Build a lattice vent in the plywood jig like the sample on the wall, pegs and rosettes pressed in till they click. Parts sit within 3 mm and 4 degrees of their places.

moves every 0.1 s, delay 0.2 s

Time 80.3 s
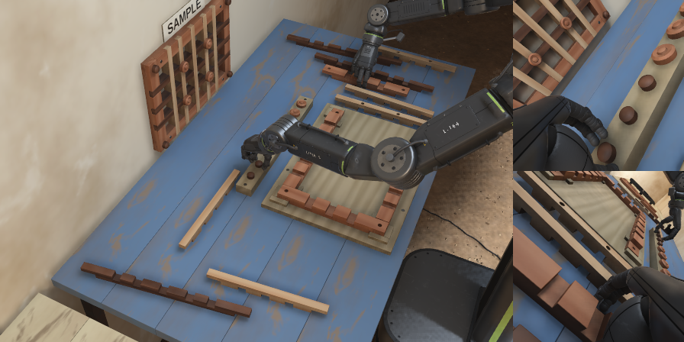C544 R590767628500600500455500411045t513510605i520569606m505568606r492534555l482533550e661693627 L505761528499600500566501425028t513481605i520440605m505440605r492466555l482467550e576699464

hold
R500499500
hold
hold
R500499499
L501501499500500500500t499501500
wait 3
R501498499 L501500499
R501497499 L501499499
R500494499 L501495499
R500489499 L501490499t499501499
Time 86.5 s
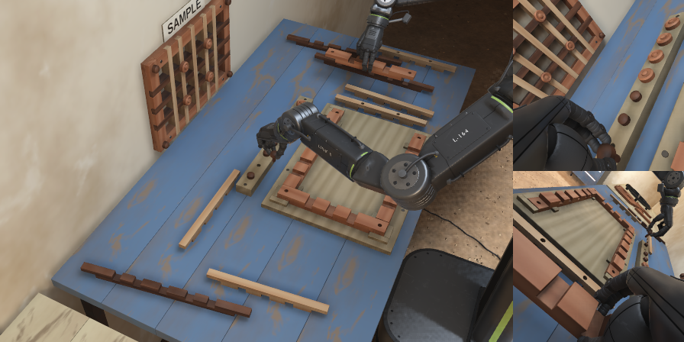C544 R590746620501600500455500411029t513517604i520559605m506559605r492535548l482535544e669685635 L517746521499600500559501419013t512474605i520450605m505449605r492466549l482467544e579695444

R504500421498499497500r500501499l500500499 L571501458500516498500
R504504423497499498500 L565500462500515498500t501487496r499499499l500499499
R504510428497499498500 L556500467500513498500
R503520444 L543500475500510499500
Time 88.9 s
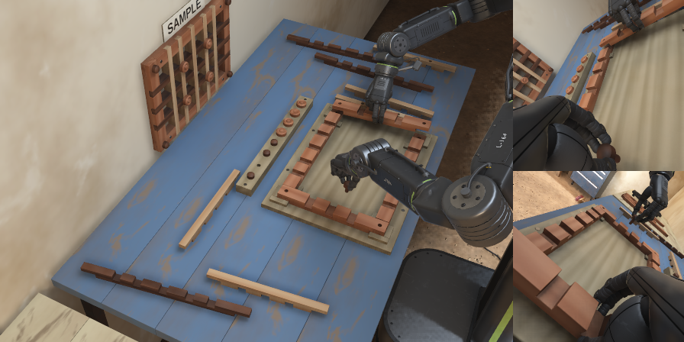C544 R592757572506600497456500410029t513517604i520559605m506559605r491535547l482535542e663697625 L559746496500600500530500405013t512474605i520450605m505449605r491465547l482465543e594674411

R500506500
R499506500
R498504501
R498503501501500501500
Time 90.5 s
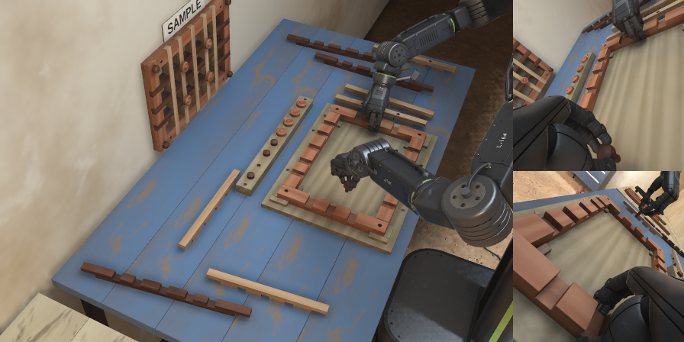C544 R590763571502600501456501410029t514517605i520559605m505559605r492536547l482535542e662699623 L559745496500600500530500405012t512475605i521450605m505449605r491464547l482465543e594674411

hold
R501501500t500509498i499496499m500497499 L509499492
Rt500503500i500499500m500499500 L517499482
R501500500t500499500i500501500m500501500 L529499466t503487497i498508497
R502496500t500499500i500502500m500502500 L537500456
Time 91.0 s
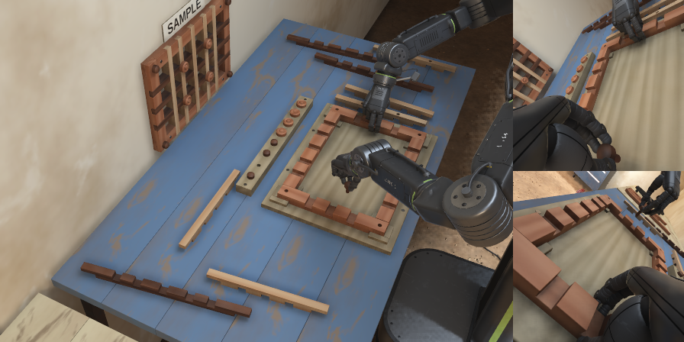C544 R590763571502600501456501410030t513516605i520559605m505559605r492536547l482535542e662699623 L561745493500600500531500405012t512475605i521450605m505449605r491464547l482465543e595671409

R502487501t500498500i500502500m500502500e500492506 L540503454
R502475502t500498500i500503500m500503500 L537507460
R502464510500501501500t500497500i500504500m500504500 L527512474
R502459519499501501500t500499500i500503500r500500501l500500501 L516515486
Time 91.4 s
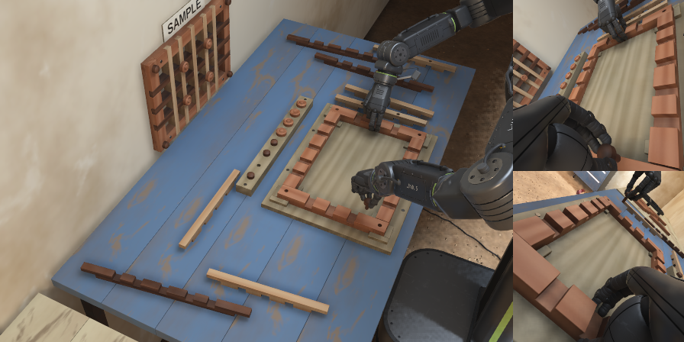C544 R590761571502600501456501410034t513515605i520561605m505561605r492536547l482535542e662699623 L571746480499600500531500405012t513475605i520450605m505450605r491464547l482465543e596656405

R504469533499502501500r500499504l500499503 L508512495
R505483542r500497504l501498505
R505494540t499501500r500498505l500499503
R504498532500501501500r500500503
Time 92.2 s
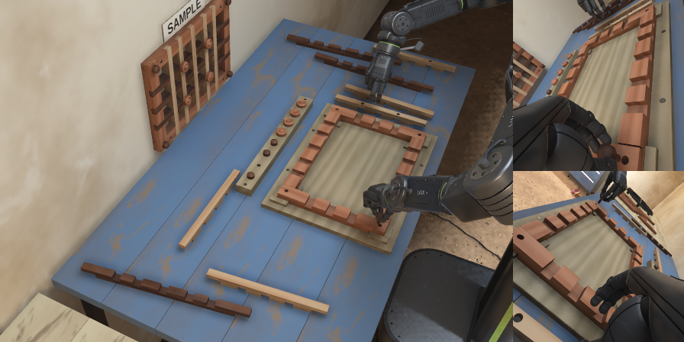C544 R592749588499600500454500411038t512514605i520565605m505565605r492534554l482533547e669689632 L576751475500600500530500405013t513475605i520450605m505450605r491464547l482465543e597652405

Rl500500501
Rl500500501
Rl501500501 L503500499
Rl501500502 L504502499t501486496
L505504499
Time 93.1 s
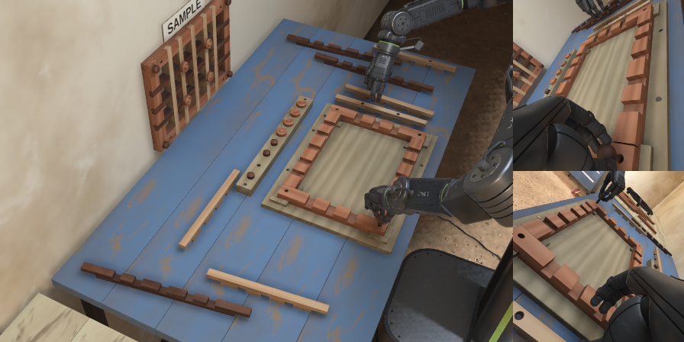C544 R592749588500600500454500411038t512514605i520565605m505565605r492534556l482533550e669689632 L577752475500600500530500405012t512475605i520450605m505450605r491464547l482465543e597654405

L502504500
L502504500
L502504500
L502505500
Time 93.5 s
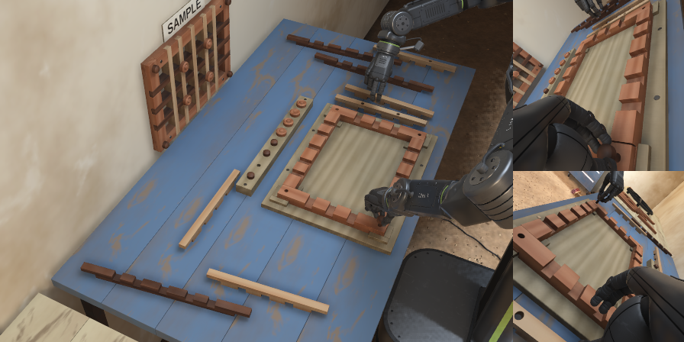C544 R592749588500600500454500411038t512514605i520565605m505565605r492534556l482533550e669689632 L577754475500600500530500405012t512475605i520450605m505450605r491464547l482465543e597655405

L502506500
L502507500
L501507500
hold
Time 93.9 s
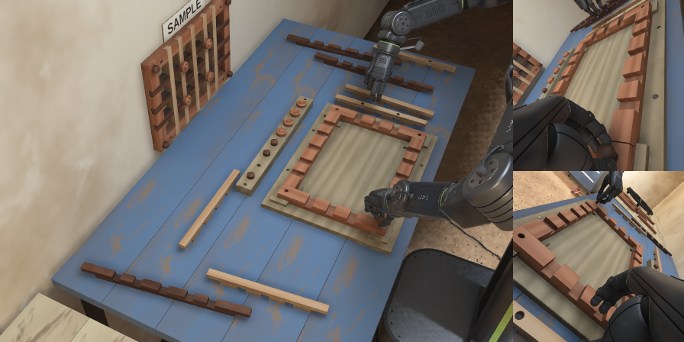C544 R592749588500600500454500411038t512514605i520565605m505565605r492534556l482533550e669689632 L577755475500600500530500405012t512475605i520451605m505450605r491464547l482465543e597657405

hold
hold
Lt502488496i498507498m500505498
L501502499t501494499i499503499m500502499
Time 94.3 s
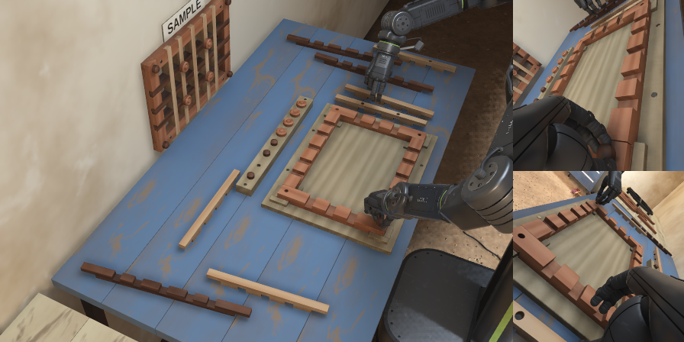C544 R592749588500600500454500411038t512514605i520565605m505565605r492534556l482533550e669689632 L577756475500600500530500405012t512475605i520451605m505450605r491464547l482465543e597658405

L501501499t500501500i500499500m500499500
L502498498
L502489498t500501500i500498500m500498500
L503480497t500502500i500498500m500498500
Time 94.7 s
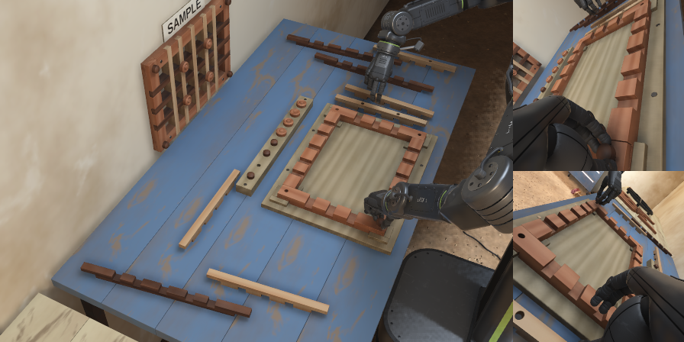C544 R592749588500600500454500411038t512514605i520565605m505565605r492534556l482533550e669689632 L577756475500600500530500405015t512477605i520449605m505449605r491464547l482465543e597657405

L504481490t500504500i500497500m500496500
L507489483t500506500i500493500m500493500r500501504l501502502
L507502484t500504499r500501503l500501502
L506511490t501501499r500502506l500502505
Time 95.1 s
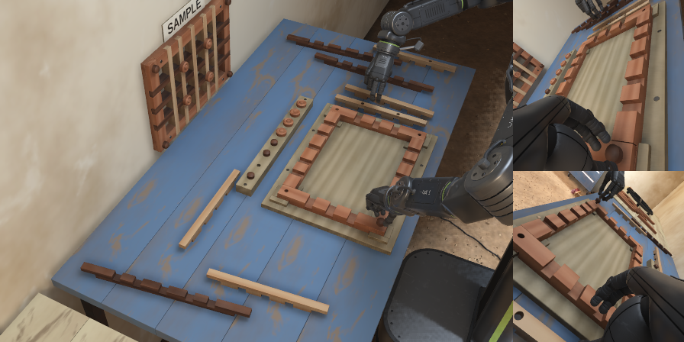C544 R592749588500600500454500411038t512514605i520565605m505565605r492534556l482533550e669689632 L578751472500600500531500405023t512480605i520445605m505444605r491464548l482465543e598650404

L504516497r500500503l500501504
L502517499r500500503l500500502
L502515499499500500500r500500502l501500501
L501512498i500498501l501500501
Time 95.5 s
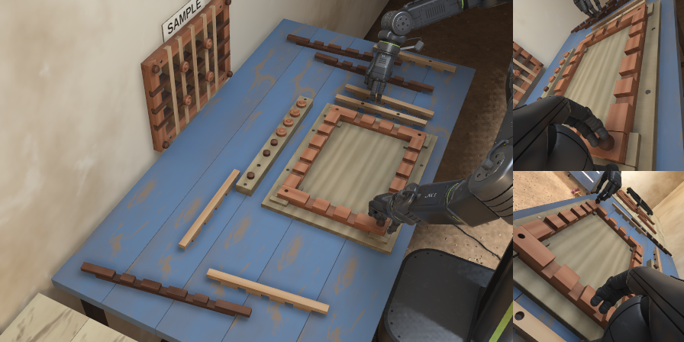C544 R592749588499600500454500411038t512514605i520565605m505565605r492534556l482533550e669689632 L579754471500600501530501405027t513481604i520442605m505442604r491465553l482467548e598652404

L501504497m501497501l501501502
L502498497i500496502m501496502r500500501
L501491497l500500501
R500499499 L498485500i500496501
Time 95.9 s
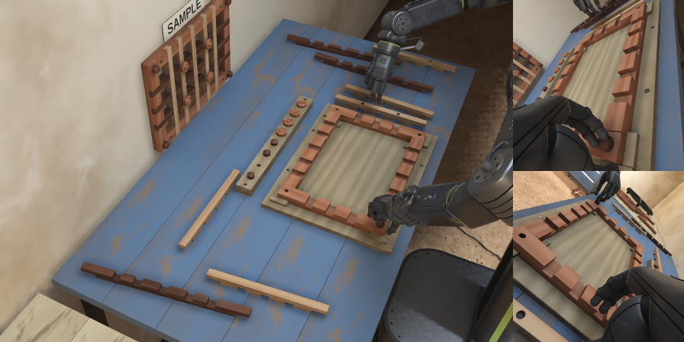C544 R592749588500600500454500411038t512514605i520565605m505565605r492534556l482533550e669689632 L579755471500600501530501405027t513481604i520442605m505441605r491466555l482468549e598653404

L485482509499497500500i500499500
L469484520500495500500i500501500m500501500
L454490529500492500500
L445494534500491500500e501550504
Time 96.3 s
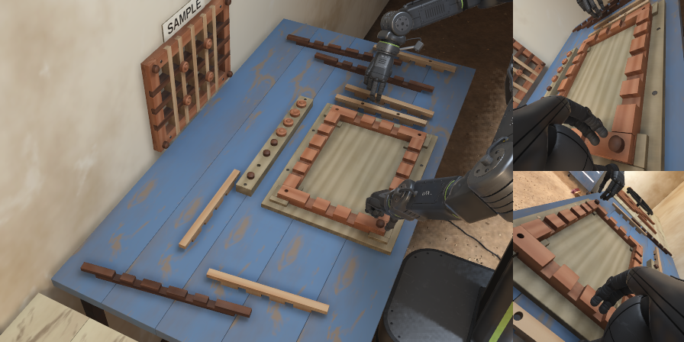C544 R592749588500600500454500411038t512514605i520565605m505565605r492534556l482533550e669689632 L574750473500600500533500406030t513481604i520439606m506439606r491466555l482467550e597650405

L441497536500491500500
L439497537501491500500
L439498538501491501500
L439498539501491501500
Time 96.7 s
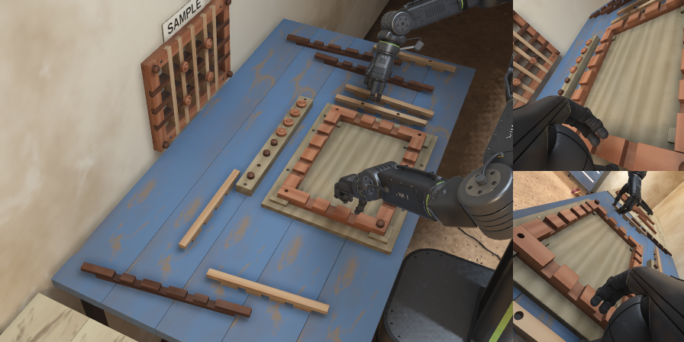C544 R592749588500600500454500411038t512514605i520565605m505565605r492534556l482533550e669689632 L555749484501600499542499409029t513481604i520440606m506440606r491466555l482467550e597669407

L439498540500490501500
L439498539500490501500
L438498539500490501500
L438498538500490502500
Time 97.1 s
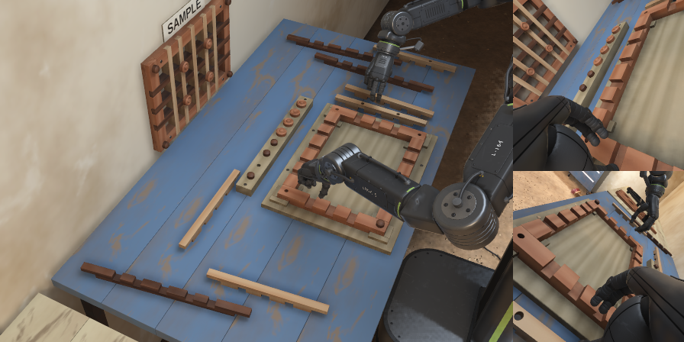C544 R592749588500600500454500411038t512514605i520565605m505565605r492534556l482533550e669689632 L534749497501600500552499415029t513481604i520440606m506440606r491466555l482467550e591688421

L439498539500490502500
L440499538499491502500
L444503535499491502500
L452508531499492502500
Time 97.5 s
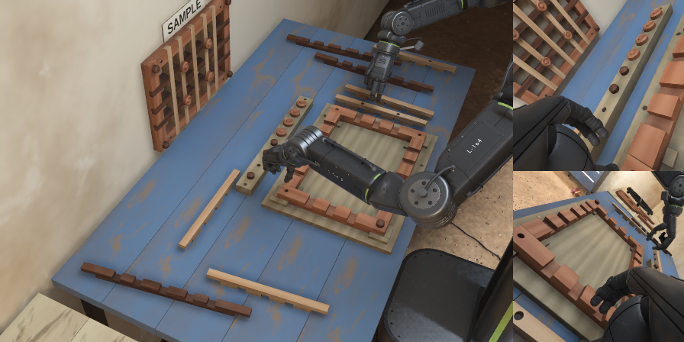C544 R592749588500600500454500411038t512514605i520565605m505565605r492534556l482533550e669689632 L514749509502600501561500421029t513481604i520440606m506440606r491466555l482467550e581696441

L467513521
L482515512
L493511505
hold
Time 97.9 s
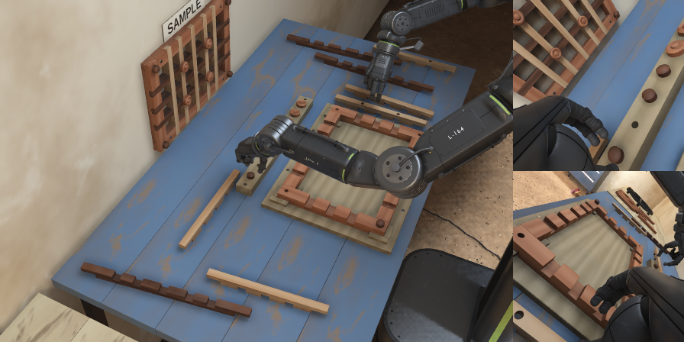C544 R592749588500600500454500411038t512514605i520565605m505565605r492534556l482533550e669689632 L501753517502600500566499425029t513481604i520440606m506440606r491466555l482467550e576697455

hold
hold
hold
hold
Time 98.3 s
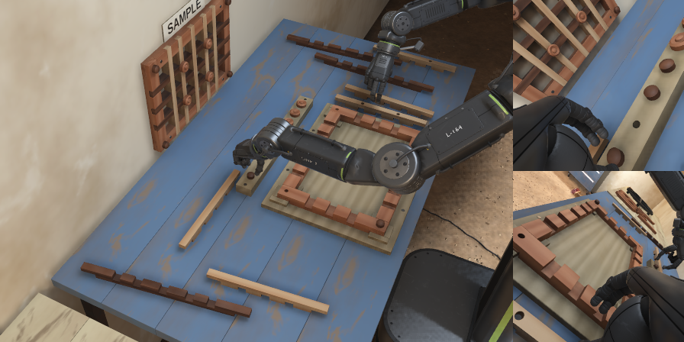C544 R592749588500600500454500411038t512514605i520565605m505565605r492534556l482533550e670689632 L500755518500600500566500425029t513481604i520440606m506440606r491466555l482467550e575697459

L500498499
hold
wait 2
L501506500
L500512500
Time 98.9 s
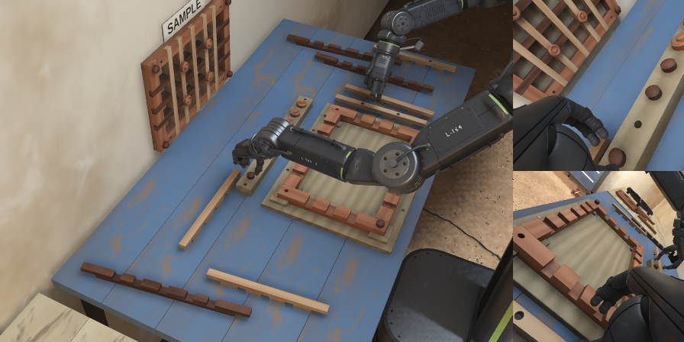C544 R592749588500600500454500411038t512514605i520565605m505565605r492534556l482533550e669689632 L500755518500600500566500425029t513481604i520440606m506440606r491466555l482467550e575697459

L500516500
L501514500
L501509499
hold
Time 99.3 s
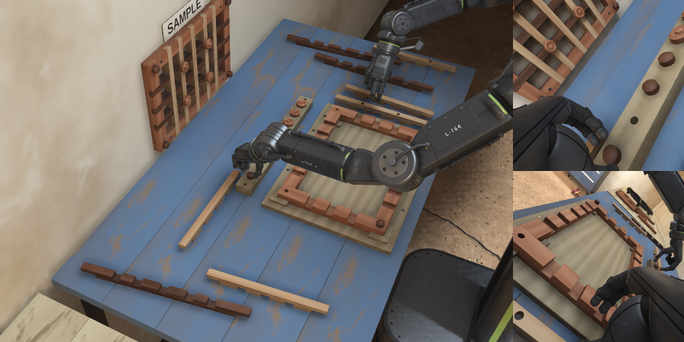C544 R592749588500600500454500411038t512514605i520565605m505565605r492534556l482533550e669689632 L500759518500600500566500425029t513481604i520440606m506440606r491466555l482467550e575698461

hold
Li500500499
L501500500500499500500m500500499
hold
hold
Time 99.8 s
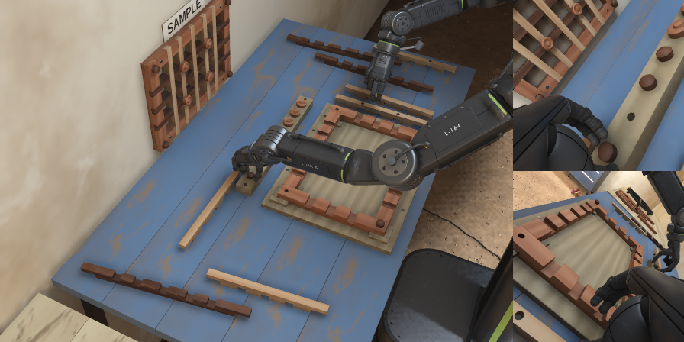C544 R592749588500600500454500411038t512514605i520565605m505565605r492534556l482533550e669689632 L499761518500600500566500425028t513481604i520440605m506440606r491466555l482467550e575698462

Lm499500500
Lt500496500i500504500m500504500
hold
Lm500504500
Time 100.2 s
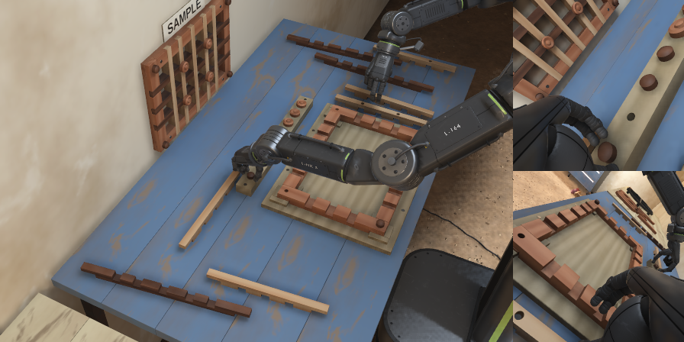C544 R592749588500600500454500411038t512514605i520565605m505565605r492534556l482533550e669689632 L499761518500600500567500426028t513481604i520440605m505440605r491466555l482467550e575698462

Lt500496500i500504500m500504500
Lm500504500
Lt500496500i500504500m500504500
Lt500496500i500504500m500504500
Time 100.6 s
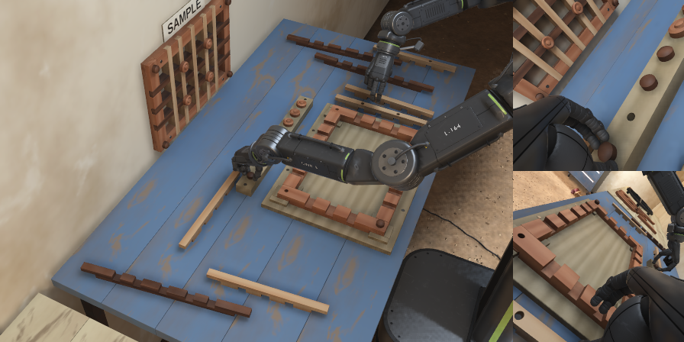C544 R592749588500600500454500411038t512514605i520565605m505565605r492534556l482533550e669689632 L499761518500600500567500426018t513477604i520446605m505446605r491466555l482467550e575698462

Lt500496500i500504500m500504500
Lt500501500i500499500m500505500
Lt500495498i499501499m500501499
Lt500490497i499503498m500502498r500500499l500499499
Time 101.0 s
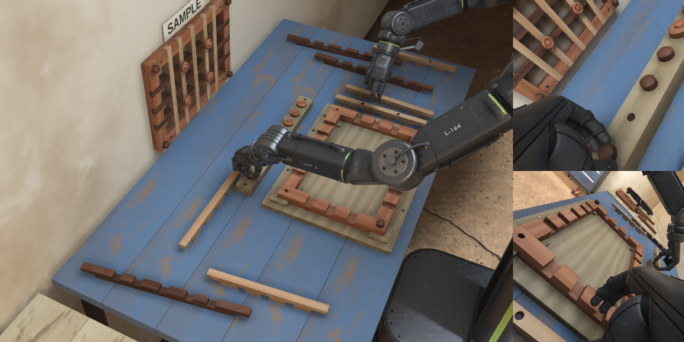C544 R592749588500600500454500411038t512514605i520565605m505565605r492534556l482533550e669689632 L499761518500600500567500426015t513476605i520448605m505450606r491466555l482467550e575698462

Lt501487497i499505499m500503498r500500498l501500498
L502497499t501491498i500504500m500503499
L502492499i499504499r500500498l501500498
L501484499m499504498r500500498l501500498
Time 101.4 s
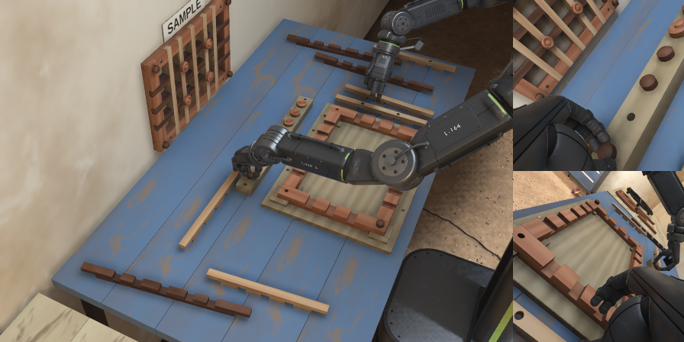C544 R592749588500600500454500411038t512514605i520565605m505565605r492534556l482533550e669689632 L499761518500600500567500426013t513474604i520448605m506449605r491466553l482467548e575698462

L501474500i499505498r500500498
L506467496500502500500r500500498l500500498
L515461490500504500500r500500498l500500498
L528466479500508500500t501490497m500504498r500500498
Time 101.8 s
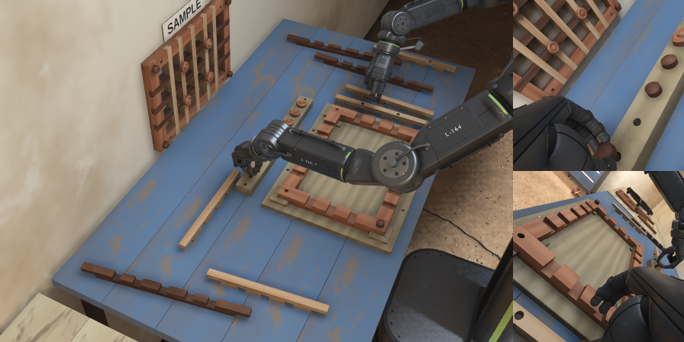C544 R592749588500600500454500411038t512514605i520565605m505565605r492534556l482533550e669689632 L500755518500600500567500426013t513474604i520448605m505449605r492466552l483467546e575697460

L543478467500512500500t501489497i499506498m500505498r500500498l500499498
L550493463500514499500r500499498e522491442
L549504464500514499500
L538511473501511499500r500499499l500499499
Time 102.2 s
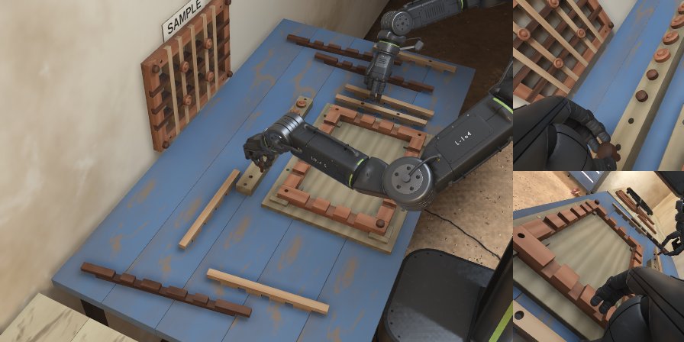C544 R592749588500600500454500411038t512514605i520565605m505565605r492534556l482533550e670689632 L511745509499600499558500418013t513474604i520448605m505449605r492466549l482466544e580695441

L523516485
L510515493
L504509498500501499500r500499499
hold
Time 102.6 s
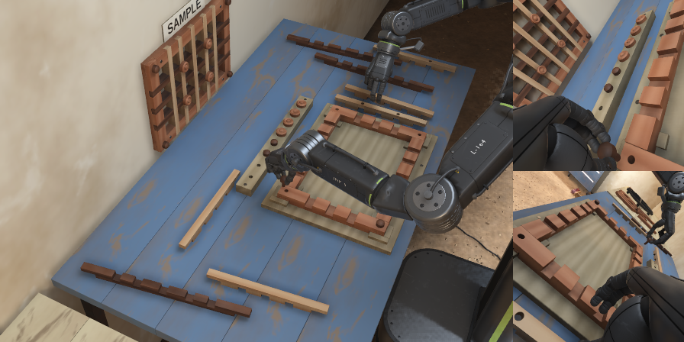C544 R592749588500600500454500411038t512514605i520565605m505565605r492534556l482533550e669689632 L521750502499600500550501413013t513474604i520448605m505449605r492465548l482465543e585693431

hold
hold
L501500500
hold
L502501501
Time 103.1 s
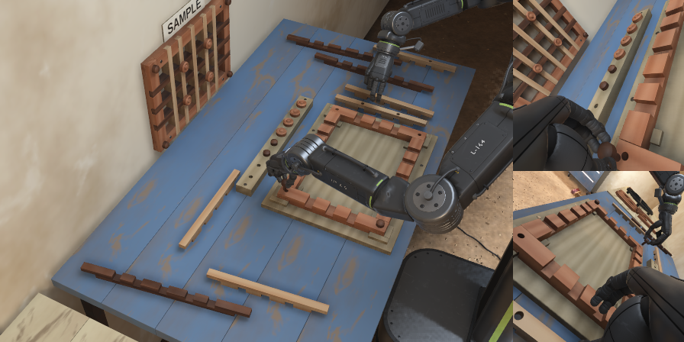C544 R592749588500600500454500411038t512514605i520565605m505565605r492534556l482533550e669689632 L521751502500600500550500413013t513474604i520448605m505449605r492464547l482465543e585694432

L504502502
L505504503
L505504502
L503504501
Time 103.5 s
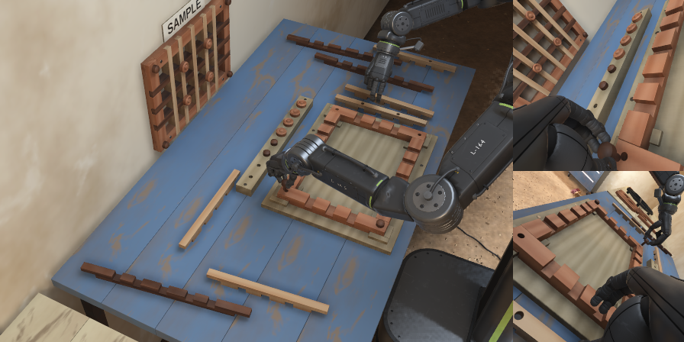C544 R592749588500600500454500411038t512514605i520565605m505565605r492534556l482533550e669689632 L521751502500600500550500413013t513474604i520448605m505449605r492464547l482465543e586694432

L502504500
L501504500
L501503500
L501503500
